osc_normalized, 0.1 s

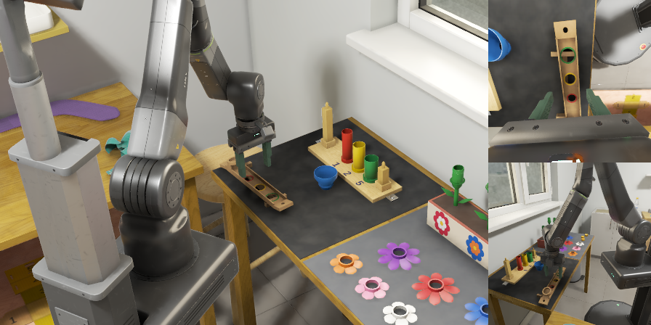R 476 9 813, 0 0 -100, -89 45 0, 65. Base. Camera -939 -897 1966, 69 46 -56, 50 -86 -9

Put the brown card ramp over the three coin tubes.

[-0.002, 0.003, -0.014, 0.000, 0.000, 0.000, -0.18, 0.000, 0.000, 0.000]
